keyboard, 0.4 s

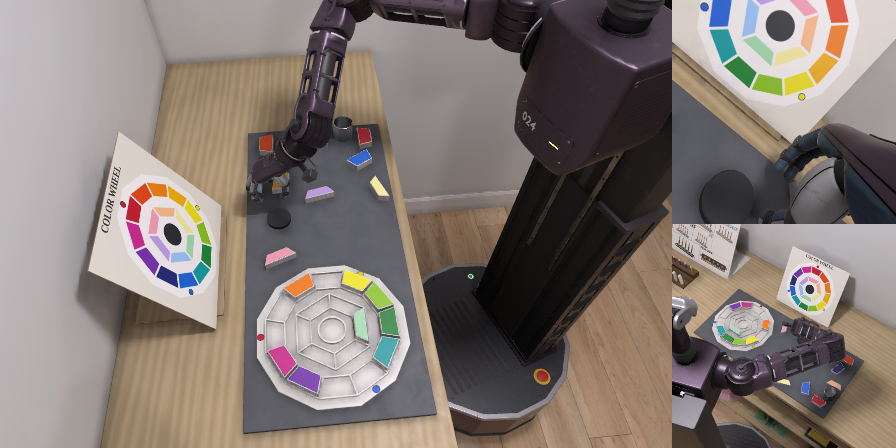R -152 831 681, 0 100 0, -100 0 -5, 35, tips 12 16 104, 20 62 105, 6 63 105, -9 34 55, -18 33 50. Base. Camera 893, -1 81 59, 100 2 0

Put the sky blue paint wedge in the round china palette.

> a33 f16 w53 e1 x1
